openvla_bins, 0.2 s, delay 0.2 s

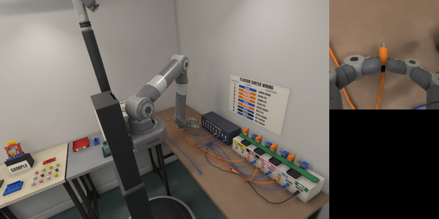R 194 149 1499, 30 33 90, 94 -24 -23, 5, tips 0 -16 158, 30 95 176, 0 12 160, -30 101 174. Base. Camera 882, -14 -88 -45

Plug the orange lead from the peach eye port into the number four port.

137 124 116 121 153 138 0 128 128 128 128 128 128 128 128 128 128 126 129 128 128 128
